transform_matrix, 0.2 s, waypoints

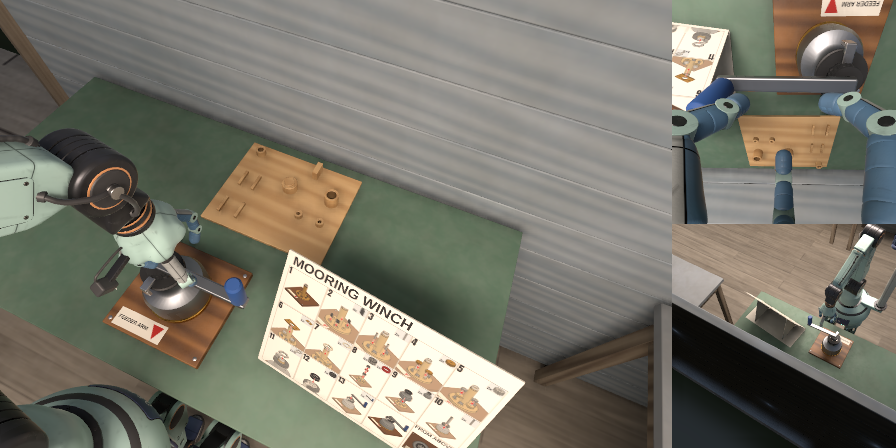R 303 -48 284, 9 -2 -100, 51 86 3, 70, tips 0 -43 147, 38 22 147, -37 21 147. Base. Camera 146 -375 867, 48 18 -86, 40 -92 4
matrix: -0.857 0.506 0.094 0.303 0.506 0.862 -0.024 -0.048 -0.093 0.027 -0.995 0.284; gripper: 0.070; thumb: 0.000 -0.043 0.147; index: 0.038 0.022 0.147; middle: -0.037 0.021 0.147
base: 0.000 0.000 0.000

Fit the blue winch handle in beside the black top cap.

matrix: -0.858 0.505 0.095 0.325 0.505 0.863 -0.026 -0.044 -0.095 0.026 -0.995 0.310; thumb: 0.000 -0.042 0.146; index: 0.038 0.022 0.146
